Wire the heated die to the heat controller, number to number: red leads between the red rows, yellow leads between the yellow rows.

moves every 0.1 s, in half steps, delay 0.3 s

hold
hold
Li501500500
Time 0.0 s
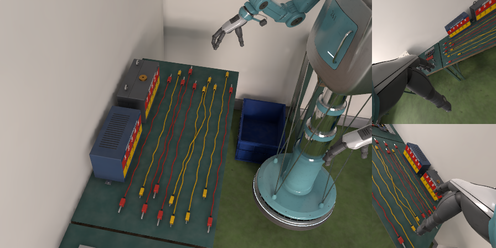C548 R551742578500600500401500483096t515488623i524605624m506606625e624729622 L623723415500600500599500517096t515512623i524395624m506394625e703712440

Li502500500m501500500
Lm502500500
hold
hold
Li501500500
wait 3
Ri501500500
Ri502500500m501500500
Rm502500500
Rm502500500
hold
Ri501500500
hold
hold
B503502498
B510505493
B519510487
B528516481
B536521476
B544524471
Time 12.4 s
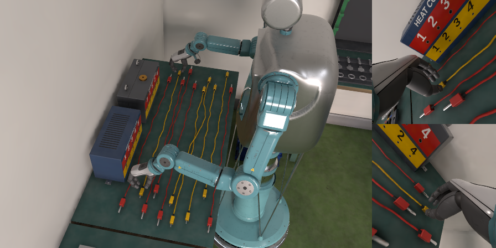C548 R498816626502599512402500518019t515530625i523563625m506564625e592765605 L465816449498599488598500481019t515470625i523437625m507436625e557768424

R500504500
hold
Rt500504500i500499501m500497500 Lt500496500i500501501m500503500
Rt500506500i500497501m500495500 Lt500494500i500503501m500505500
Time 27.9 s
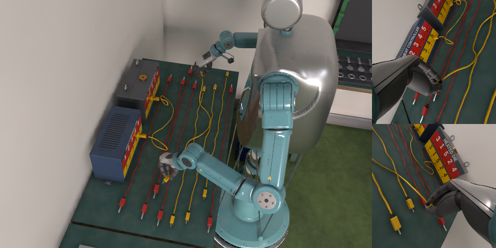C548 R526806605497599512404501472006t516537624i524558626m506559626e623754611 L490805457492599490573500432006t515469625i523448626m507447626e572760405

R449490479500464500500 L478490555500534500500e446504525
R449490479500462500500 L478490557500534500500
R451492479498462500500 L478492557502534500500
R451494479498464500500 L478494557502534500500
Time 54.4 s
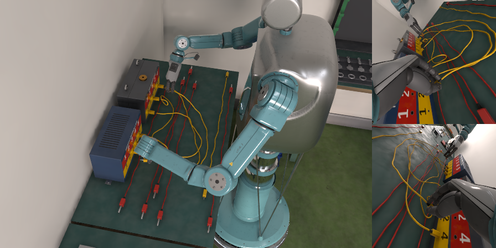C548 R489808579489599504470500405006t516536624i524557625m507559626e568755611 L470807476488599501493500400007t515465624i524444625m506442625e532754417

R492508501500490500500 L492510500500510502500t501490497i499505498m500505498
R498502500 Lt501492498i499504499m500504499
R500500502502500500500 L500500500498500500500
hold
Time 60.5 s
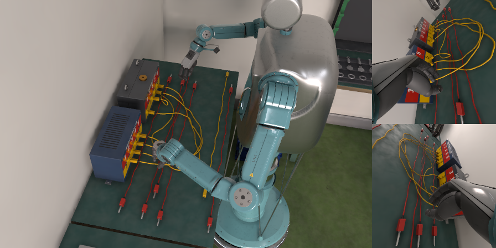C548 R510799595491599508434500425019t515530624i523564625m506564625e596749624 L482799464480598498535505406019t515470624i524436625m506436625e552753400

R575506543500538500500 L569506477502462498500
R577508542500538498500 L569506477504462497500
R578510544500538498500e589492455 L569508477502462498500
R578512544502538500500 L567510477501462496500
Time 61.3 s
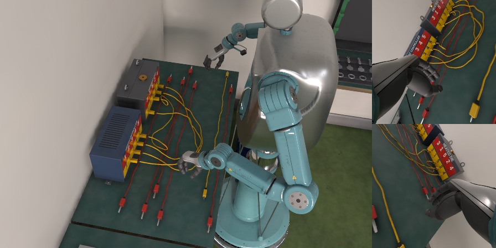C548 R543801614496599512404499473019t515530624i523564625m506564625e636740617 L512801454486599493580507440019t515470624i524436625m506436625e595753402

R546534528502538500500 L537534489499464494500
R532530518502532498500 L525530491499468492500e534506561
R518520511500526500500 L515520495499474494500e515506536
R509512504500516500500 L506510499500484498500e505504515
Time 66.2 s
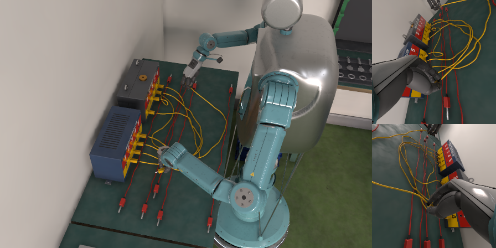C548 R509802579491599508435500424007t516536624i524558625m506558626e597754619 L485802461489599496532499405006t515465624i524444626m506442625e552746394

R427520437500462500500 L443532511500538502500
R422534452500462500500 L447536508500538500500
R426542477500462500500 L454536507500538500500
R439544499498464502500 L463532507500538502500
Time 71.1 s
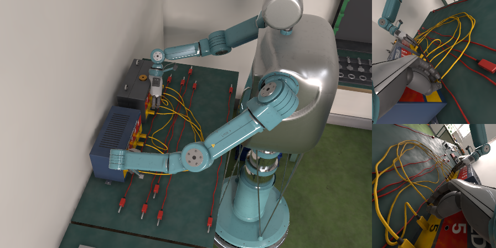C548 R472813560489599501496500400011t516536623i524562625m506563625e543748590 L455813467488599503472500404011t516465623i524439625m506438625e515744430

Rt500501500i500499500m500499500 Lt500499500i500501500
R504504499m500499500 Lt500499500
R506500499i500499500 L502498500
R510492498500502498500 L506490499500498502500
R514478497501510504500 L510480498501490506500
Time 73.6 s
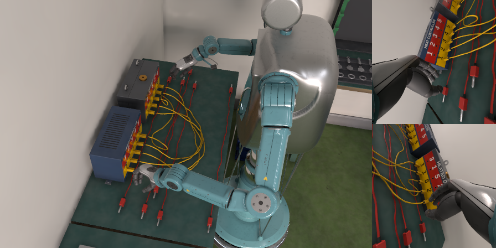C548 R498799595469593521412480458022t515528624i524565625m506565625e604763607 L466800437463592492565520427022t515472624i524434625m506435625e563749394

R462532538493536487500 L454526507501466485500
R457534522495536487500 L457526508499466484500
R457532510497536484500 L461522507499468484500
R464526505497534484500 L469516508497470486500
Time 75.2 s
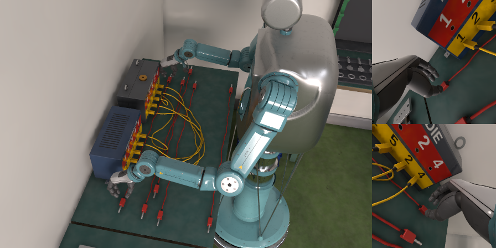C548 R486813612504598520402500521022t515528624i524565625m506565625e579769590 L448813437496598480597500477022t515472624i524434625m506435625e543763423

R500516500 L500516500
R500506500
L500502500
hold
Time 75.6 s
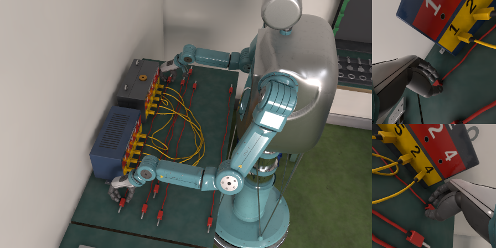C548 R486820612504598520402500521022t515528624i524565625m506565625e579770589 L448820437495598480598500479022t515472624i524434625m506435625e543764425

R500502500500500498500t500505500i500496500m500495500 Lt500495500i500504500m500505500
hold
Rt500505500i500495500m500495500 Li500505500m500505500
Rt500505500i500495500m500495500 Lt500496500i500505500m500505500
Rt500500499i500495500m500499500 Lt500501500i500505500m500501500
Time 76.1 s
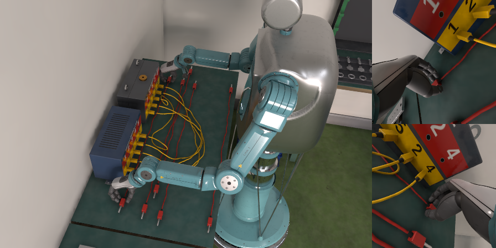C548 R485821612504598520402500521021t515529624i524565625m506564625e579770589 L448820437495598480598500479020t515471624i523435625m506436625e543764425

Ri500494500 Li500505500
Rt500504499i500498499m500497499 Lt500497499i500501499m500503499
Rt501510498i499497498m500495498 Lt501490498i500502499m500505498
Rt501515497i499496498m500493498 Lt501485496i499504498m500507497
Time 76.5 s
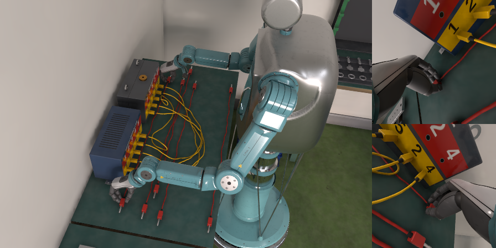C548 R485821612504598520402500521013t515532625i524560626m506560626e579770589 L448820437495598480598501479013t515468625i524440626m506440626e543764425

Rt501515496i499494498m499493497 Lt501486496i499506498
R506494499 L506494499m499508497
R512484500 L516480497i499506498
R524468497500496500500m500492496 L531462494500504500500t500490497i499505499m499507497
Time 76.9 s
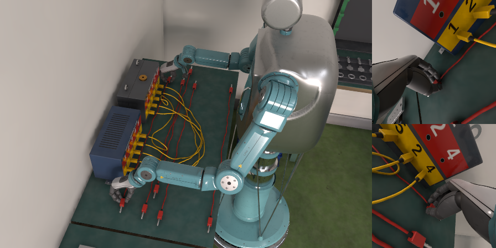C548 R485821612504598520402500521010t515534624i524558625m507559626e579770589 L448820437495598480598501479010t516466624i524441625m507441626e543764425

R537456493500492500500 L549450493500508500500t499492498i499503499m500506498
R555454488500484500500 L571450488500516500500t499491497i499504499m500506497
R568458485500474500500 L589456485500526500500t500489497
R578464481500466500500 L601464485500532498500t500488496i499505498m500507497
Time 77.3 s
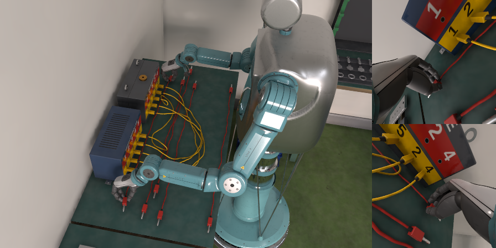C548 R488817611504598520402500520009t516534624i524558625m506559626e582770590 L451816436495598480598500478009t516466624i524442625m506441626e547765422

R582470480500464500500 L605468484500536498500t500487496
R584474480500462500500 L607472486500536500500t499488496
R584476480500462500500 L608474488500536500500e587438431
R586478480500464498500 L606474500500536498500e579434442
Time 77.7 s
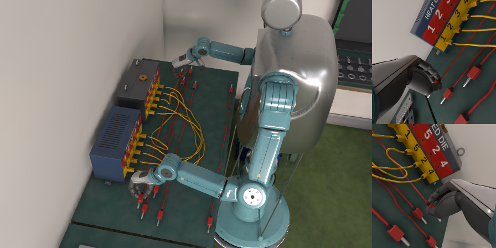C548 R502808608500598521400500502009t516534625i524558625m506559625e597769596 L469807434492598481592500462009t516466624i524441625m506441626e563762408

R583478478500464498500 L601470517500536498500e566436453
R578474469498462500500 L586468543500536500500
R569470458498462500500 L562468570500536500500
R542466445500464498500e527462525 L535470589502536498500
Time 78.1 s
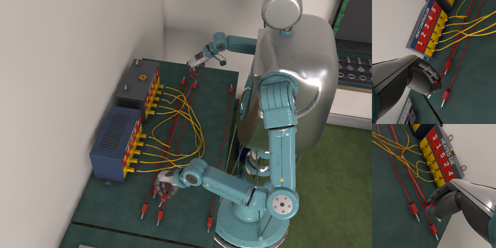C548 R520803603495598521403500475009t516534625i524558625m506559625e616761606 L492801432487598483579500439009t516466624i524441625m507441626e581749393

R506466436500464498500e482488524 L511476600502536498500
R473468434500464498500t499513495m500493497 L491480603500536498500
R450472440500464500500 L479480606500536500500e409548536
R437478447498464500500 L473482605502536500500e406552552
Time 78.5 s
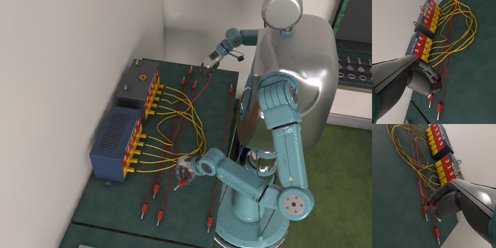C548 R534797594489598518414500449009t516534625i524558625m506559625e628750613 L506794446483598487560500420009t516466624i524441625m507441626e584743389

R431482450498464500500 L469484604502536500500e404548563
R428484453500464500500 L465486602502536500500e406540571
R424488455500462500500 L463488603502536500500e409532580
R423494460498462500500 L460492601500536500500
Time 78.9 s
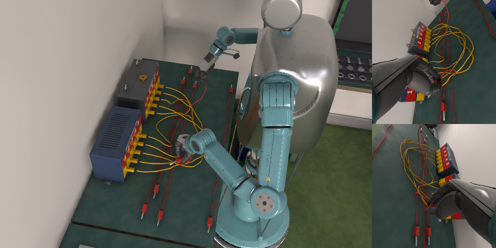C548 R524791581485598515430500428009t516534624i524558625m507559625e612753618 L503790468480598492537499407009t516466624i524441625m507441626e566752396

R420500464498464500500 L456496598500536500500
R419512473498464500500e404508467 L448508591502534500500
R422528484498464500500 L438522579502534500500
R430538497500464500500 L434534559502536500500t498488496m499508496
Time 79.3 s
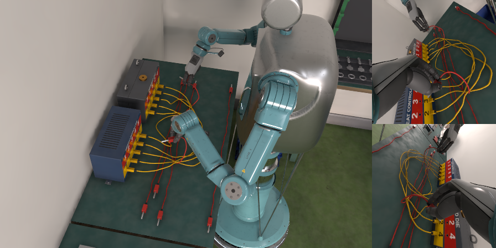C548 R508788571482598511453501412009t516534624i524558625m507559625e589756617 L495788490479598497511499401009t516466624i524441625m507441626e546759413

R442540507500464502500 L437542534502536500500
R457534508500470502500 L448542516500530502500
R471526506500478500500 L462532505500520502500
R485516505500486500500 L478518502500512500500
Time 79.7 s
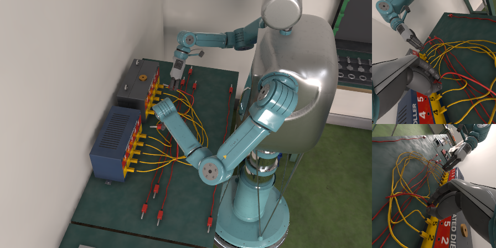C548 R492794567480598505478500402009t516534624i524558625m507559625e570756610 L482792508480598503484499401009t516466624i524441625m506441626e530758430

R494506503 L492508500
hold
L502500500500500502500
L500500500
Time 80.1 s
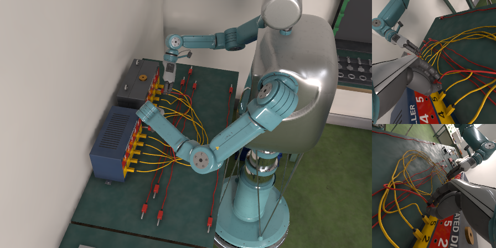C548 R485799569480598501496500400009t516534624i524558625m507559625e561754606 L474799510481598506468500405009t515466624i524442625m506441626e523755437

hold
hold
hold
hold
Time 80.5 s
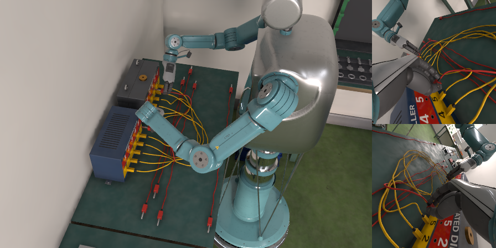C548 R485799569479598501496500400009t516534624i524558625m507559625e561754606 L474799510480598507467499406009t515466624i524442625m506441626e523755437

hold
R500502500 L498500500500504498500
R496502501500498498500 L494500501499510496500
R490502502499498496500 L490500502499510496500
R486500503500498498500 L486500503
R484500503 L484500501
R484500503 L482500503
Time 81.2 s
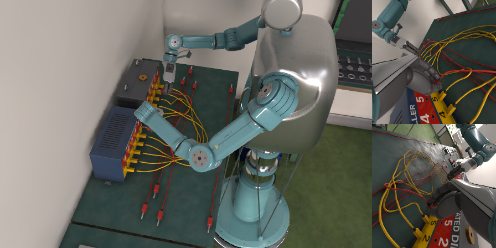C548 R484800569480598501497500400009t516534624i524558625m507559625e560754606 L473799510481598507464500407009t515466624i524442625m506441626e522754438

R488500502
hold
L500500500
hold
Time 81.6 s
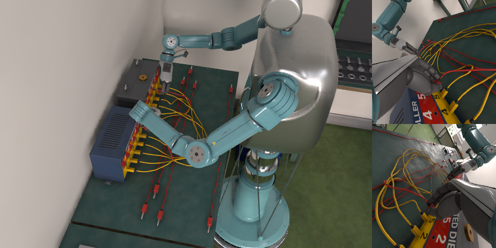C548 R481800569481598500498500400009t516534624i524558625m507559625e557752605 L470799511483598507462500408009t515466624i524442625m506441625e520752441

R500500500t500517495i498493498m499490496 Lt499484494i499507498m500511495
R500498500500500498500t502530487i497486495m498484492 Lt502471487i498513495m499517491
R498498500t505542476i496480490m498477486 L498500500t506458476i496521490m499522487
R490500502500500498500t506543474i496478489m499477487 L490500502i496521490
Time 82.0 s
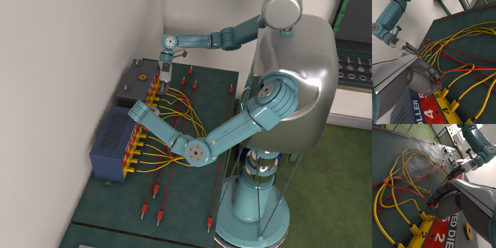C548 R481800569481598500498500400009t516534624i524558625m507559625e556752604 L469799511482598507462500408009t515466624i523442625m506441625e519752441

R480500504t506543475 L482498503m501522487
R477498506500502502500 L476498503500500502500t505458475
R474496511 L471498499i496522490m500523487
R472498512501502504500 L471498497501498504500
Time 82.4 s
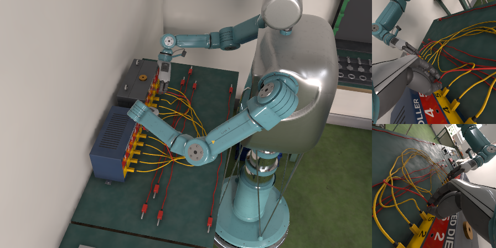C548 R480800570483598500498499400007t516536624i523557625m505559625e555752604 L468800511483598507462500408007t516464624i524443625m505442625e519752442

R466498513501504504500 L465498499
R468500512 L465500500
R474498511 L469500500t504458476m499525486
hold
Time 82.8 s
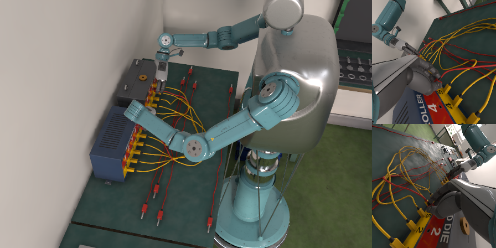C548 R476800571482598500497499400007t516537624i523558625m505560626e552750602 L465799511482598508462500408006t518463623i527442625m505441626e517750444

hold
R481498508501502504500 L487500498
R487498505 L494502499t502458475i491524489m497527485
R493500503500502502500 L498502498500500500500
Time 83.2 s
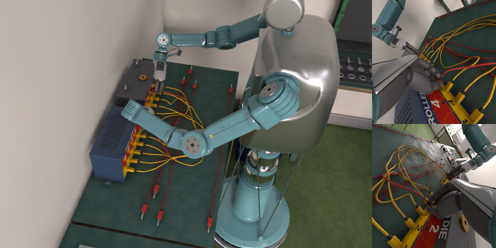C548 R475800571483598500497499400007t516537624i523558625m505560626e549749601 L463799512482598508462500408006t520463624i528441626m507440626e515748447

R494500501 L500502498
R494500501 L500502500
hold
hold
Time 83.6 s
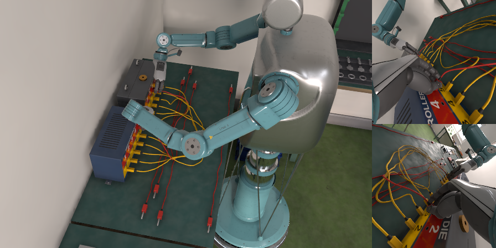C548 R475800571482598500498499400007t516537624i523558625m505560626e550749601 L463799512482598508461500408006t518463624i525441626m506441627e516749446

R494500501t506541476 Lt504458476i495524489m498526485
Rt504531485i498483493m500482491 Lt502468484i496517492m499519489
Rt501510496i500497498m501495497 Lt499490496i499504498m500505496
Rt499493500i501506500m501504499 Lt498506500i500494499m500495498
Rt499491500i500507500m501506499 Lt498509501i500493500m501494499
Rt499491501i500507501m501505500 Lt498510501i500493500m501495499
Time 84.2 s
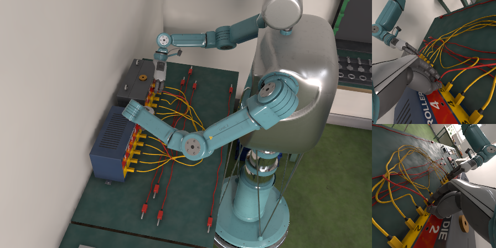C548 R475800571482598500498499400007t516537624i524558625m505560626e550749602 L463799512482598508462500408007t517463624i523442626m505441627e516749445

Ri500505500 Lt499506500
Rt500499500i500501500m500501500 Lt500501500i500499500m500499500
Rt500501500i500499500m500499500 Li500501500
Rm500499500 Lm500501500
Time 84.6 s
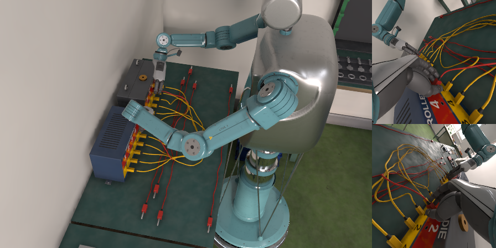C548 R474800571482598500497499400023t515528624i524566626m506566625e550749602 L463800512481598508462500408023t515472624i524434625m506434625e516749445

R502498500 L502498500i500501500m500501500
R506492499500502500500 L506488499500498500500
R510484498500506502500 L511478496500494500500
R514474497501514508500 L519464494500484502500
R520466496503522514500 L529452490501474504500
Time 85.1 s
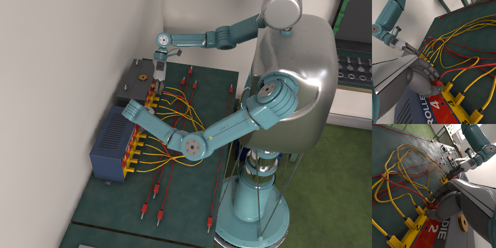C548 R475799571482598500497499400022t515528624i524566625m507565625e550749602 L463799512481598508462500408022t515472624i524434625m506435625e516749445

R528460497501530516500 L541450480501468506500
R535458500501534516500 L549456466501466506500
R542464506499534518500 L543470449503464506500
R547474511497534519500 L532484435505462503500
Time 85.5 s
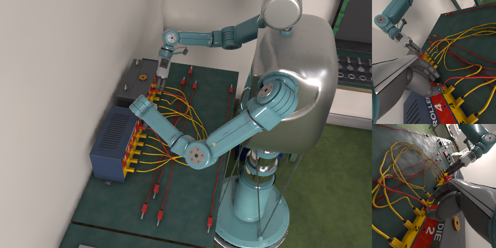C548 R478793571475597504484500401022t515528624i524566625m507565625e557752606 L468791510478597505475500403022t515472624i524434625m506435625e519752438

R549484521497536517500 L520496425505464503500
R546490530495536515500 L507500421503464504500e556506440
R540496537494536513500 L499502419503464504500e553504447
R533502545494536511500 L495502420502462502500e551498449
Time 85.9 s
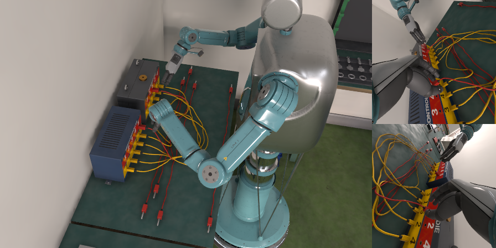C548 R487786573465593511459496409022t515528624i524565625m507565625e574756612 L476785498474597501503501400022t515472624i524434625m506435625e530756423

R525504548492536510500e569512489 L493504420502462502500e548494454
R522504551491536508500e562512482 L491504420502462502500e547492458
R520506551491536506500e551514478 L491506420504464499500e544492463
R516508552490538502500 L489506421504464499500e541492470
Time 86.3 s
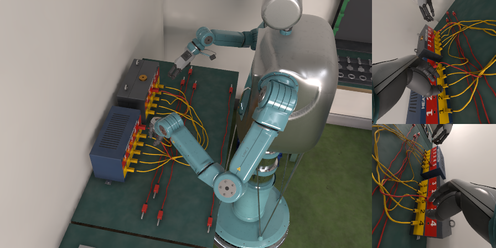C548 R495785582460590518437487423022t515528624i524565625m507565625e592758615 L476785480472596495530504405022t515472624i524434625m506435625e542756411

R514514552490538500500 L489508419502462500500e540494474
R514520550489538498500 L489512419502462498500e537496481
R513530544491538494500 L489518423502462498500
R511538537490536492500 L488524425502462498500
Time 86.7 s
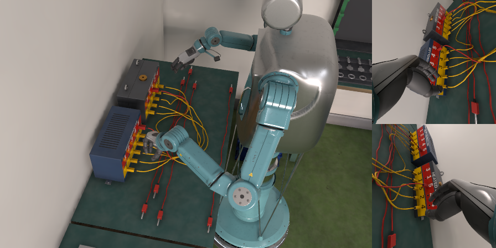C548 R499787593462590522419479445022t515528624i524565625m507565625e603761610 L474786463474596491555507417022t515472624i524434625m506435625e551755403

R508546529490536490500 L488534429501464496500
R503550524491536487500 L490542435501464494500
R501552516493536485500 L491556445499462494500
R500552512493536485500 L491564455499462496500
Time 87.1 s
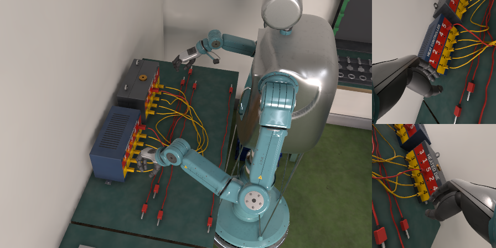C548 R502794602473593523407480471022t515528624i524565625m507565625e607765602 L472791446480597486576507435022t515472624i524434625m506435625e559754400

R500548510495536485500 L493562465499464496500
R498540509495534485500 L495554474499464494500
R497530507495530485500 L497540484499468494500
R499520504497524486500e470506483 L498526490499474496500
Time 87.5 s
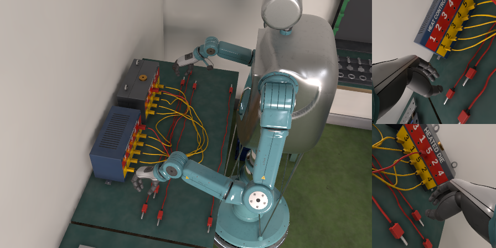C548 R503805606489597522401489498022t515528624i524565625m507565625e603770592 L470803434488598482591504459022t515472624i524434625m506435625e563758403

R500508502500514492500e485502497 L499512494498484498500
R500502500
L500500500500500500500
hold
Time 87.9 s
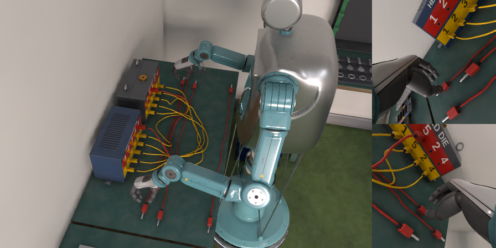C548 R503811607504598521402500518022t515528624i524565625m507565625e596773585 L470811431496598480598500479022t515472624i524434625m506435625e564764411

hold
R498514500 L498514502
R496528501 L498528502500498500500
R496536501498498500500 L498536500
